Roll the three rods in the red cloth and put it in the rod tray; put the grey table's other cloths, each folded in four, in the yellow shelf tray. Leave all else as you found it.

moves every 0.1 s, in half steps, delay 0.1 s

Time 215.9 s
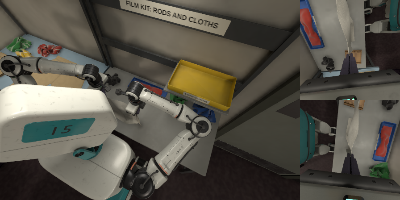C561 R482686335496599510544493589002e550637296 L427686362491599513455507411002e359608353

R516522529506500499500 L516522529507500496500
R514524528506500499500 L516524527507500496500
R514528528507500496500 L513528526507500496500
R514528528507500496500 L511528526507500496500e509504506
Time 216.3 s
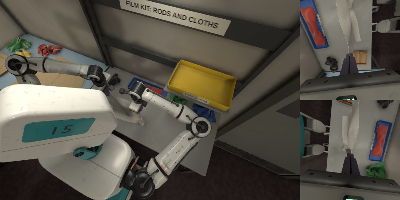C561 R485691342497599515544488589002e551641296 L431691369493598517455512411002e362610356

R511528526507500496500 L511528526505500497500e511504506
R513530524507500496500 L513528526505500497500
R511530522507500496500 L513528524507500496500
R511528522505500497500 L511528522507500496500
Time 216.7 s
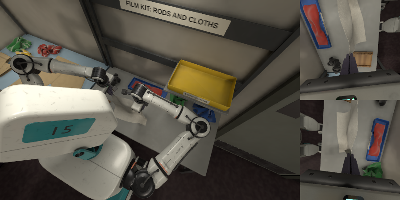C561 R488698348500598520544482588002e551644296 L434697374495598521456517412002e365612358

R510526520505500497500 L510528520507500496500
R510526520507500496500 L511526522507500496500
R510526520507500496500 L510526520505500497500
R510526520506500499500 L510524518505500497500e503518514
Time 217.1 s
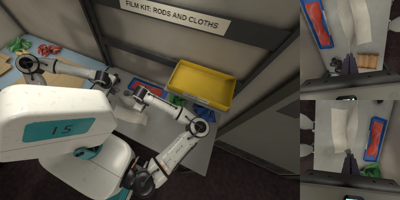C561 R490704352503597524543477587002e552647296 L436704379497596527456523413002e367614360

R508524519508500498500 L510524518507500496500e500528518
R507524517507500496500 L510524518507500495500
R507524517505500497500 L507524517507500496500
R507520515505500497500 L507522515505500497500
